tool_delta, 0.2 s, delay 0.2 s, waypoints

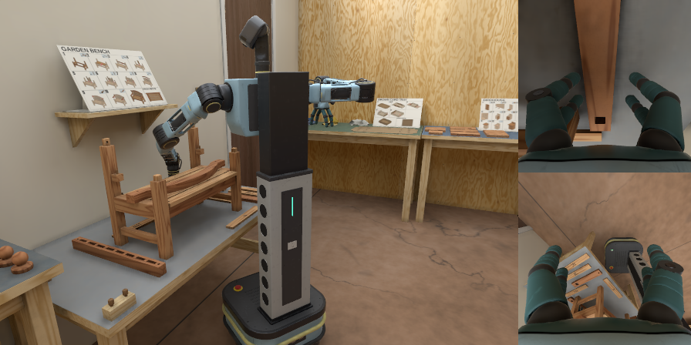R 338 237 1816, 0 100 0, 50 0 -87, 112, tips 19 -66 131, 19 66 131, -19 66 131, -19 -66 131. L -464 606 1666, 0 100 0, -89 0 47, 65, tips 19 41 131, 19 -41 131, -19 -41 131, -19 41 131. Base. Camera 648, -1 27 96, 100 3 0

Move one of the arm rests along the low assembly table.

R500500500500499501500t500500500i500500500m500500500r500500500 L501491525500500500499i500500500m500500500r500500500 B501500500
